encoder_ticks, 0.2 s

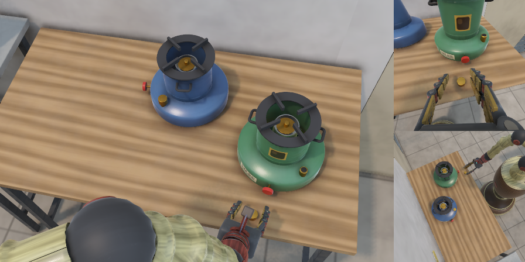R joints 48 -19 94 88 -62 -37 -160, 441 -232 70, 73 -1 -69, -2 -100 -1, 58. Torso joints 248. Camera 54 -287 1151, 45 22 -86, 37 -93 -5
2590,1837,3119,3052,1347,1626,228,58,248

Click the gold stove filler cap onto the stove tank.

2588,1913,3103,3026,1384,1611,183,45,249
